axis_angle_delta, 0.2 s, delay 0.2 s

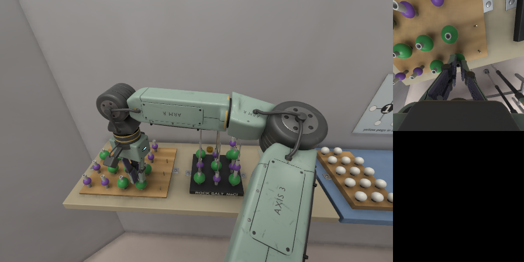R 594 216 72, 0 0 -100, -26 -97 0, 8. Camera 243 8 500, 81 8 -58, 9 -100 0

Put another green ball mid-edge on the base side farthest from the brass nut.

position: 0.0 0.0 0.6; rotation: 0.88 -0.45 0.15 0.1; gripper: 0.6
